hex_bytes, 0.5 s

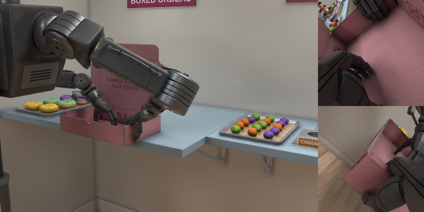R -93 399 1225, -8 100 5, -81 -10 58, 7, tips 13 33 102, 17 52 104, 3 53 105, -10 55 101, -23 54 92. L -221 398 1400, 1 100 1, -94 1 34, 61, tips 13 -2 104, 18 -76 105, 4 -76 105, -10 -76 102, -23 -77 91. Base. Camera 1262, 0 22 98, 100 0 0

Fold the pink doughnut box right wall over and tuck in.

7FF7F07F16D37F8801FFF8078267E87FE7F27FD8097E27F68007E08018057D67FB8008058008008008006E5800800800800800800803812815800800800800800800800800800
